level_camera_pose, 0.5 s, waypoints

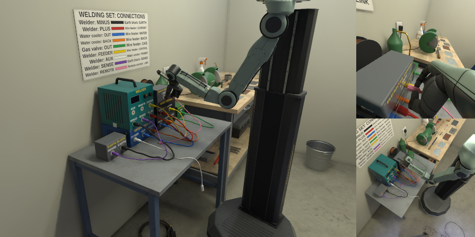R -60 465 1533, -36 91 18, 52 4 86, 2, tips 23 40 128, 25 69 131, 8 54 75, -14 52 67. Base. Camera 1480, 0 37 93, 100 0 0
R485616633464591518552504586002t500500500i500500500m500500500r500500500 B500500500

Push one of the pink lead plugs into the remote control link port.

R484616634464591518552504586000t501509496i502491495
